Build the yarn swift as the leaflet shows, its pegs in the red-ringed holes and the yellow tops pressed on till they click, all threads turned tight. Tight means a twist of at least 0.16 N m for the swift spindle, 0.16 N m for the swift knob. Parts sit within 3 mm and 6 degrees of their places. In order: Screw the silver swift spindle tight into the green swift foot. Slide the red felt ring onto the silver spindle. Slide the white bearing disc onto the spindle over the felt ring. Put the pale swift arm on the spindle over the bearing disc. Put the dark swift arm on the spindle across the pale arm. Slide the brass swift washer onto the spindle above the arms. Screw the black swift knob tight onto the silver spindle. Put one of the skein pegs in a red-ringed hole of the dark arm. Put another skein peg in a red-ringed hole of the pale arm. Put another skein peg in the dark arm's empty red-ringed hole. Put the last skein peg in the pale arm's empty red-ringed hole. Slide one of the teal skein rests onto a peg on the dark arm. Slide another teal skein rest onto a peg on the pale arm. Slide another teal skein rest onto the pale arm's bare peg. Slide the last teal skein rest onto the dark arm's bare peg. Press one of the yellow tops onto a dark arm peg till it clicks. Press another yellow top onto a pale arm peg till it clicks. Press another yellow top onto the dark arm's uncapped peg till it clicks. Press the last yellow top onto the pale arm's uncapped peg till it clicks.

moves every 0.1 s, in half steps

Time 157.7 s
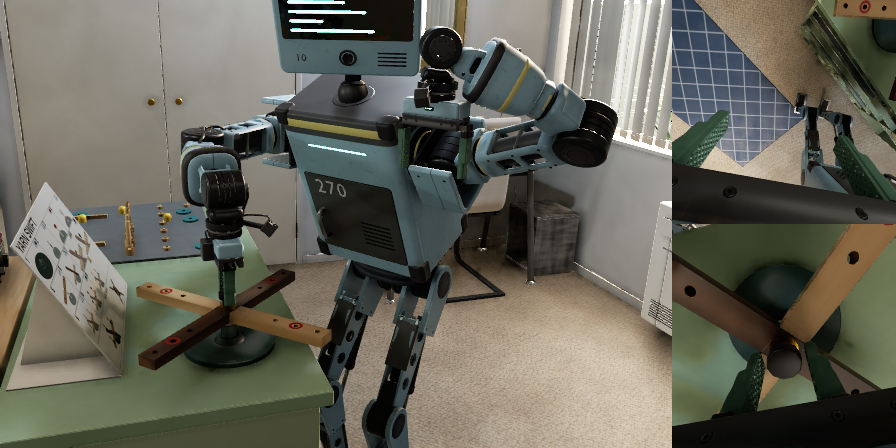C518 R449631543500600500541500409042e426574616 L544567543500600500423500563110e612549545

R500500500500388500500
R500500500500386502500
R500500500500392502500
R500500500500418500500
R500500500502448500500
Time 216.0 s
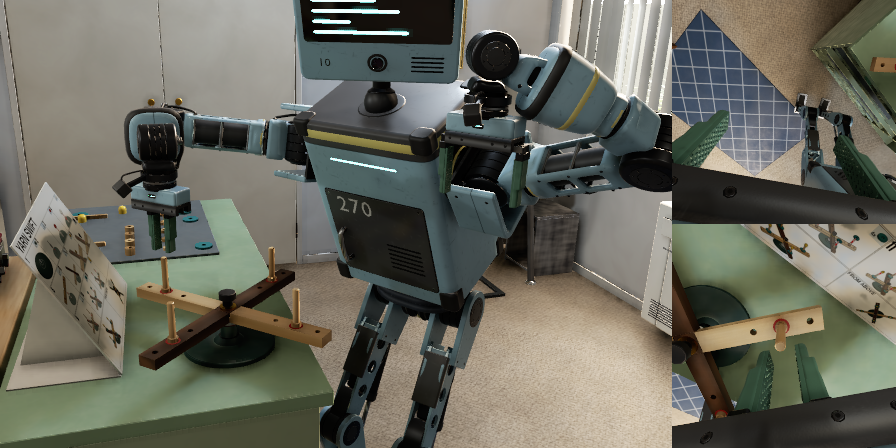C518 R415613563500600500411500546028e399564638 L556567500500600500423500564110e625548502

R480504559500500500500
R476522581
R476524593
R477526600
R479526600
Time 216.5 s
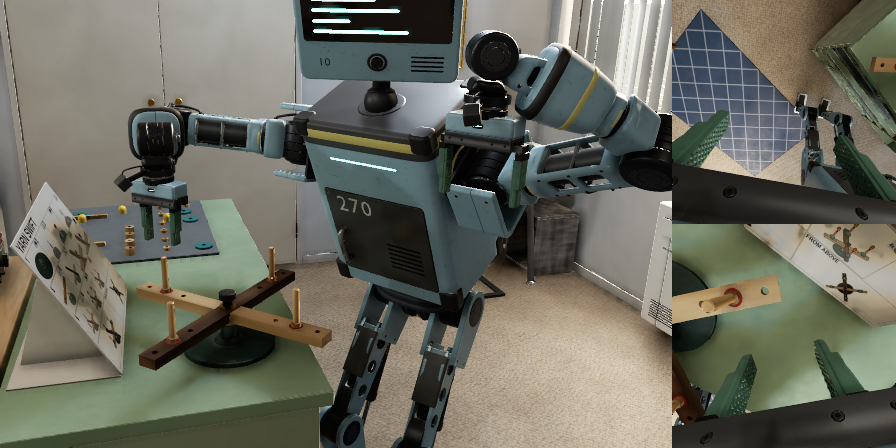C518 R409617585500600500411500546061e400568661 L556567500500600500423500564110e625548502

R483526601
R484526603
R488526604
R491526602
R495526603
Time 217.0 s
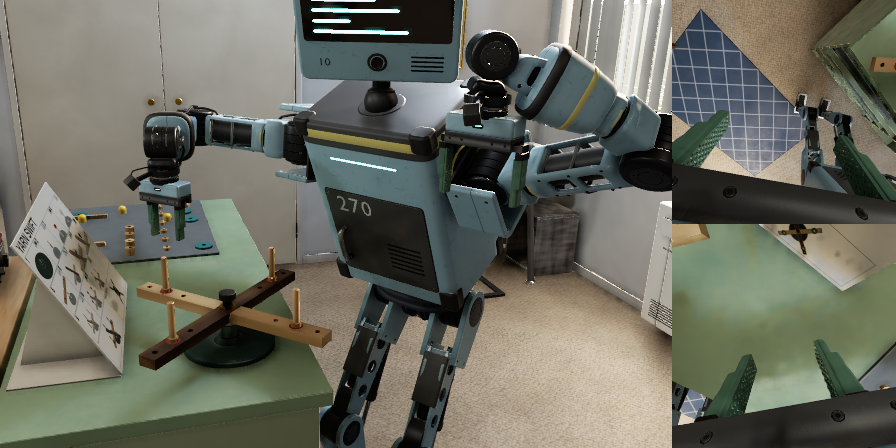C518 R405623609500600499411500546061e410573689 L556567500500600500423500564110e625548502

R497526603
R501526602e570516591
R503526602e581518585
R507526603e588516578
R511528603e595510573
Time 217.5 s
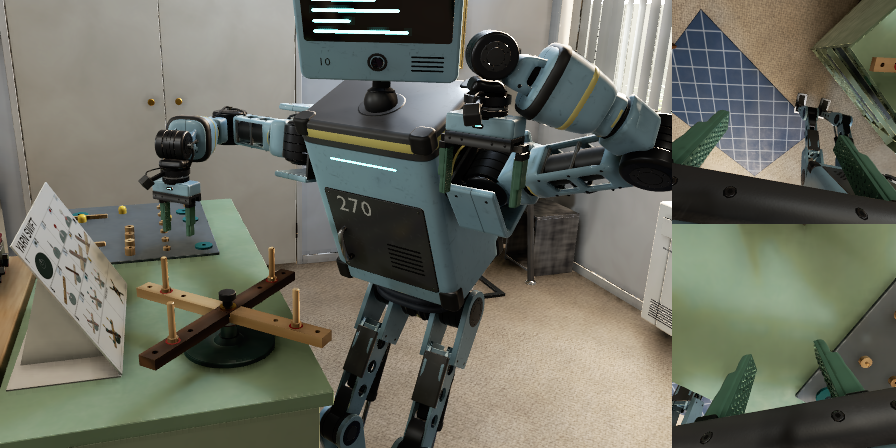C518 R406630637500600499411500546061e431577713 L556567500500600500423500564110e625548502

R513526602e597508561
R515526602502500500500e602506556
R519526601e604504546
R520524599e603498538
R523524593e598500529
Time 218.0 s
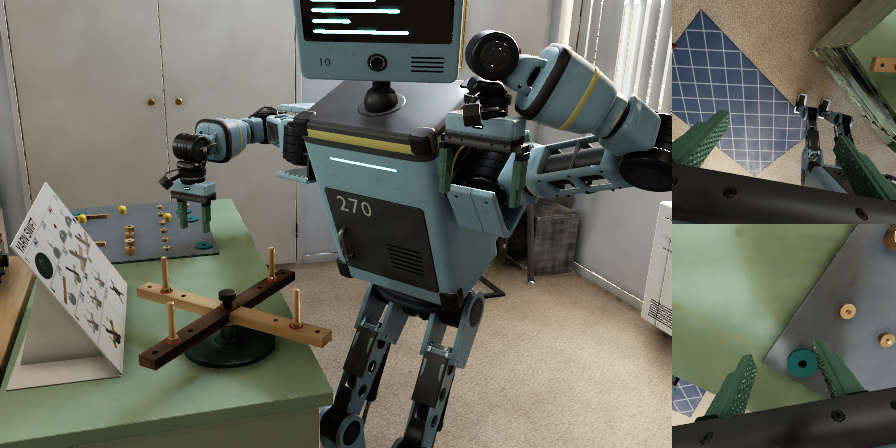C518 R411638667500600500411500546061e458578727 L556567500500600500423500564110e625548502

R522522583e586498519
R519522564e567500512
R513522545
R506522525
R502522511
